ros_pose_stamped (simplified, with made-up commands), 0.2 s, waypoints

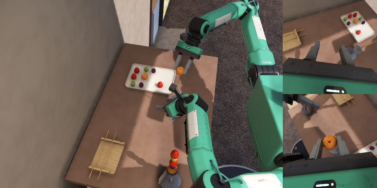R 443 -289 307, 35 52 -78, 83 -56 0, 38. L 522 -121 259, 51 -57 -65, -74 -67 0, 53. Base. Camera 608 678 1228, 1 -66 -75, -100 -2 0
right_pose: {position: {x: 0.4427, y: -0.2888, z: 0.3073}, orientation: {x: -0.832, y: -0.442, z: -0.295, w: 0.157}}
right_gripper: {position: 0.0382}
left_pose: {position: {x: 0.5218, y: -0.1214, z: 0.2593}, orientation: {x: 0.829, y: -0.368, z: 0.385, w: 0.171}}
left_gripper: {position: 0.0532}
base: {forward: 0.0000, left: 0.0000, turn_left: 0.000}

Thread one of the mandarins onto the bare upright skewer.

right_pose: {position: {x: 0.4426, y: -0.2894, z: 0.2864}, orientation: {x: -0.833, y: -0.439, z: -0.299, w: 0.157}}
right_gripper: {position: 0.0354}
left_pose: {position: {x: 0.5214, y: -0.1221, z: 0.2603}, orientation: {x: 0.829, y: -0.367, z: 0.386, w: 0.171}}
base: {forward: -0.0004, left: 0.0005, turn_left: 0.000}
